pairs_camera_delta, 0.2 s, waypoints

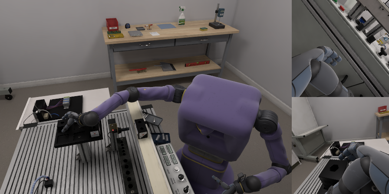R -433 146 1021, -78 60 20, -24 -57 79, 78, tips 17 -7 105, 26 87 107, 7 87 107. L 343 471 999, -79 -14 59, 47 -76 45, 83, tips 17 11 104, 26 -92 107, 7 -92 107. Camera 961, 0 -81 -59

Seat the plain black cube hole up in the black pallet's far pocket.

R: position x=+5 y=-11 z=-6 grip=+4 thumb thumb_x=+0 thumb_y=-4 thumb_z=-1 index index_x=+0 index_y=+5 index_z=+0 middle middle_x=+0 middle_y=+5 middle_z=+0 | L: position x=+0 y=+0 z=+0 rotation rx=+0.0 ry=+0.0 rz=+0.0
